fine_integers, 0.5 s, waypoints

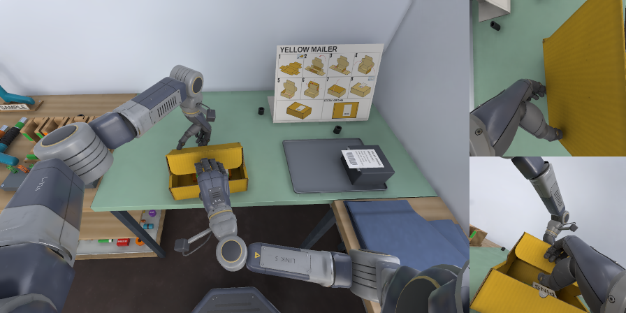R 454 81 889, 79 31 -54, 55 5 83, 33, tips 15 23 125, 21 71 125, 4 70 126, -13 72 122, -28 73 109. L 594 123 854, -32 49 -81, -53 62 58, 84, tips 15 3 124, 21 -95 126, 4 -96 125, -12 -96 122, -27 -96 107. Base. Camera 110 -3 1401, 62 -3 -78, -4 -100 0
45364,8083,88926,15002,18713,11433,3303,1544,2256,12460,2070,7079,12530,422,7039,12575,-1277,7195,12157,-2768,7319,10917,59435,12308,85420,9573,-26914,-9012,8382,1496,290,12424,2143,-9539,12575,442,-9645,12511,-1244,-9644,12175,-2743,-9594,10660,0,0,0

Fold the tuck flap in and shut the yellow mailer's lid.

43738,7765,85816,16080,19920,10498,3291,1544,2270,12460,2063,7018,12538,416,7027,12580,-1306,7201,12183,-2767,7337,10917,58673,12238,84928,11076,-27189,-7018,8215,1547,262,12428,2148,-9259,12575,447,-9663,12512,-1240,-9660,12174,-2738,-9650,10611,-34,55,2
